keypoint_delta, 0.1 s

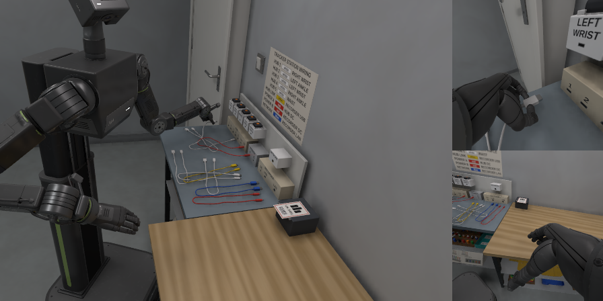R -233 646 697, -3 85 53, 100 0 5, 81, tips 13 -10 103, 18 89 104, 3 90 105, -11 90 102, -24 88 86. L 4 796 1698, 47 87 16, 31 0 -95, 6, tips 15 -25 90, 15 -50 92, 6 -38 53, -9 -36 47, -18 -35 43. Base. Camera 843, 5 49 87, 100 -10 0

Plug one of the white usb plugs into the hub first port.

R500500500t500500500 L500500500498499505501499494t501490496i502510494m500500500r500500500l500500500 B500500500
